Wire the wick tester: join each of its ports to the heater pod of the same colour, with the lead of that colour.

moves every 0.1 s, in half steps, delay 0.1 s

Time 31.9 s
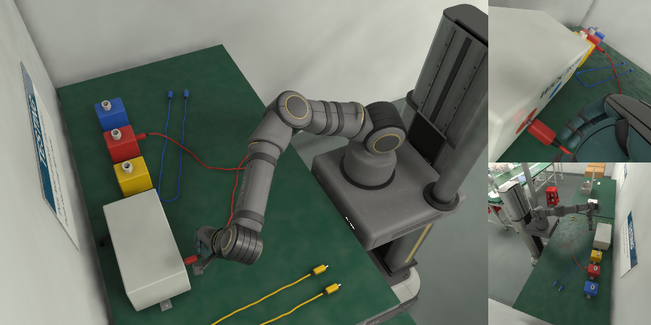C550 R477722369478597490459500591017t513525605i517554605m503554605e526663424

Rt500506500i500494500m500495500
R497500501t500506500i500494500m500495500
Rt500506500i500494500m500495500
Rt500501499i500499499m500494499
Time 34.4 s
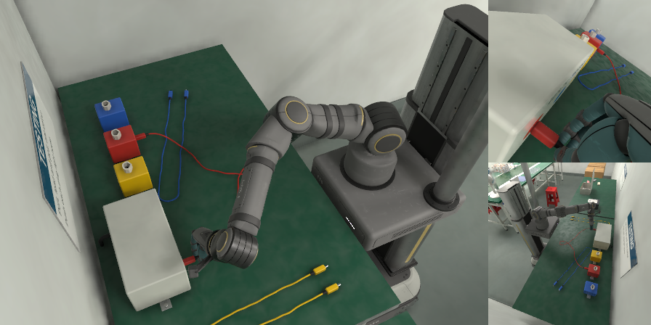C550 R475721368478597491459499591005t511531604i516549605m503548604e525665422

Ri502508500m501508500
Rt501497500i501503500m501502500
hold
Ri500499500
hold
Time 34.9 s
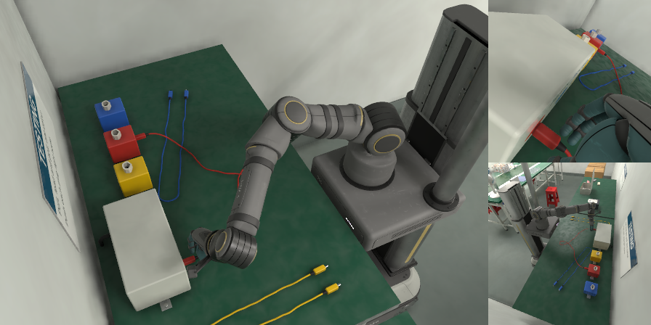C550 R475721368478597491459499591024t513521604i518558605m504558605e525665422

hold
R505482504
R512462507
R523438511
R529428514
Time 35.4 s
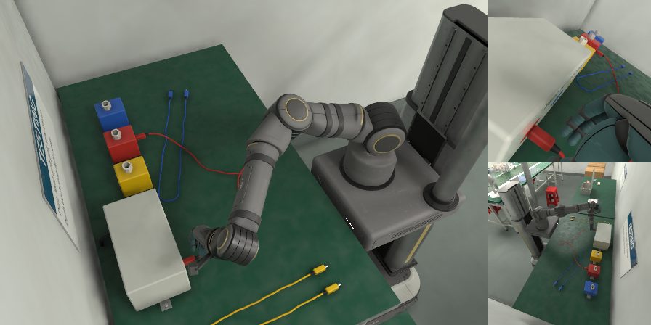C550 R476718369478597490459500591024t513521604i518558605m504558605e526664423

R523442511
hold
hold
hold
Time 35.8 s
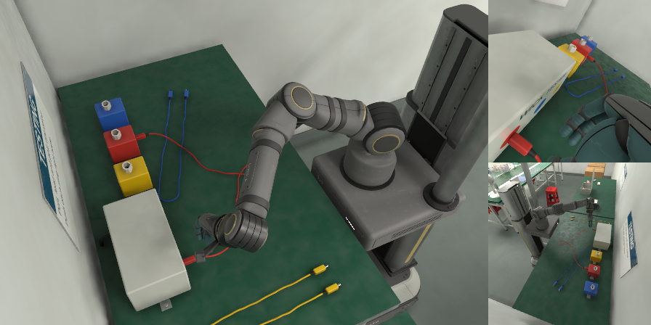C550 R479710370478597491459499591024t513521604i518558605m504558605e527659426

hold
B500498500
B500491500
B500482500
B500471500
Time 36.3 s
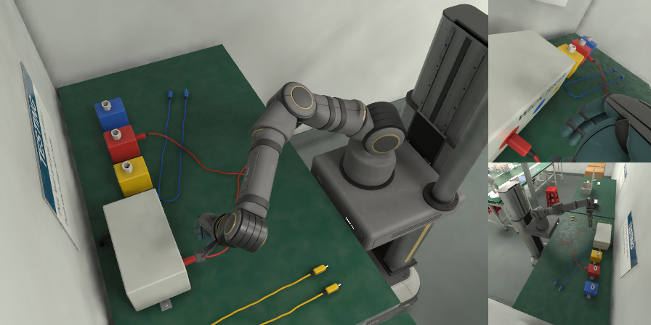C550 R479710371478597491459499591024t513521604i518558605m504558605e527658427

B500461500
B500452500
B500445500
B500439500
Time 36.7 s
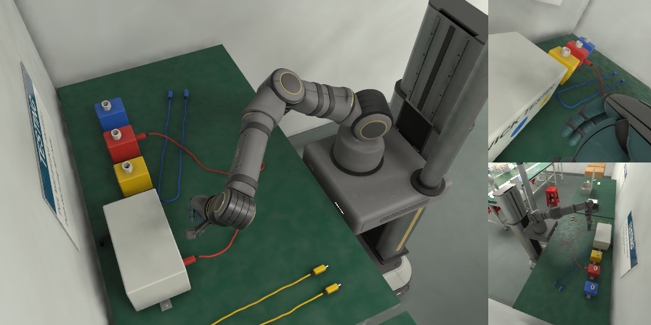C550 R473710385478597491459499591024t513521604i518558605m504558605e521658441

B500434501
B500430501
B500427500
B500426500
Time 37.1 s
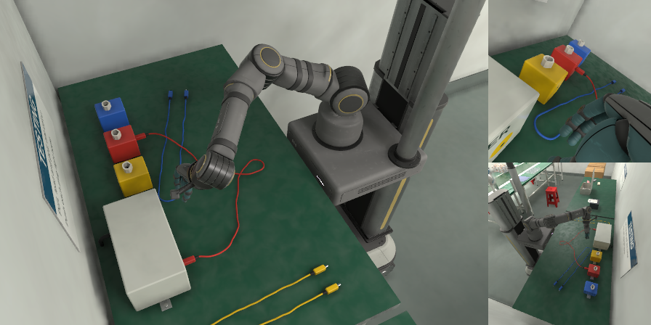C550 R462710409478597491459499591024t513521604i518558605m504558605e510658464

B501427500
B501430500
B500433500
B500438500
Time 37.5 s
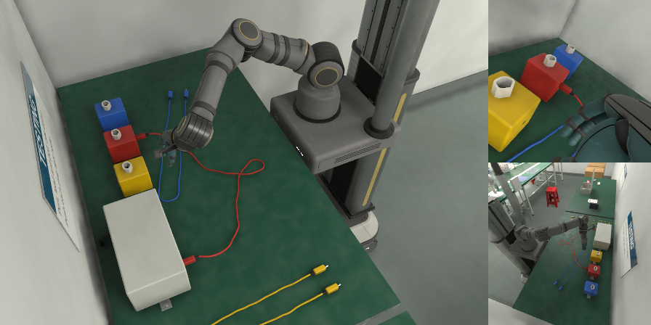C550 R450710436478597491459500591024t513521604i518558605m504558605e498658491

B500444500
B500452500
B500460501
B500469501
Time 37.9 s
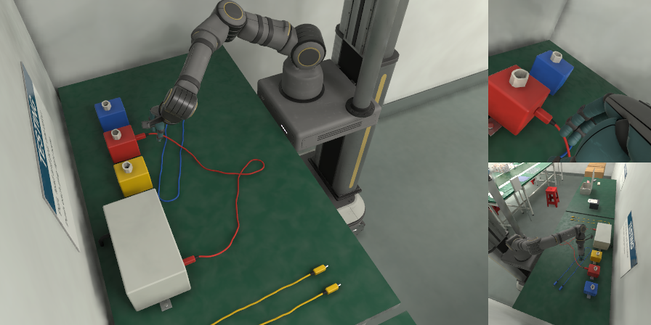C550 R440710457478597490459500591024t513521604i518558605m504558605e488658513

B500479500
B500490500
hold
hold
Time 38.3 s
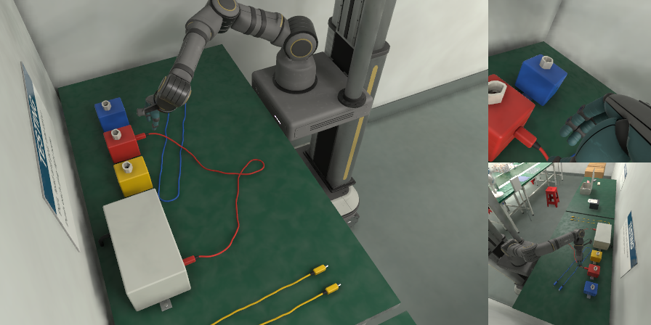C550 R436710466478597490459500591024t513521604i518558605m504558605e485658521

hold
hold
R499500513500478500500
R500500522500454500500
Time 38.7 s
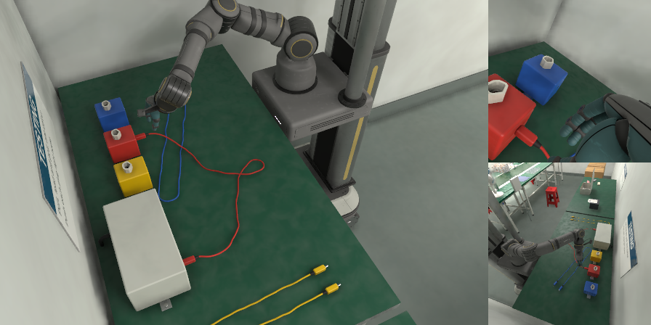C550 R437710465478597491459499591024t513521604i518558605m504558605e485658521

R500500532500436500500
R502500533501428498500
R502502533501428498500
R500502532501428498500e518488602
